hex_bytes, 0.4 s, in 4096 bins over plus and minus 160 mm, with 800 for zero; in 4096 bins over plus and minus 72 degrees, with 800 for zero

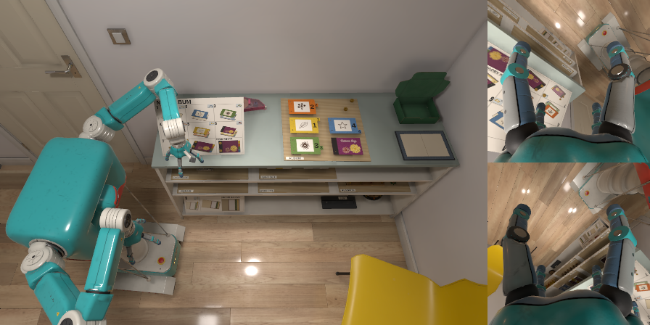R -381 1061 309, 0 100 0, 8 0 100, 126, tips 0 -73 123, 72 0 123, 0 72 123, -72 0 123. L -255 1079 655, 0 100 0, -8 0 -100, 126, tips 0 73 123, 73 0 123, 0 -73 123, -73 0 123. Base. Camera 1327, -1 86 51, 100 1 0

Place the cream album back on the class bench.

8018037FE8008008000008008008008008008008008008008008008007475E87377FF7FE5CC0CB8007C97FC7C08007FD8008417FD8408007FD7F98027FD
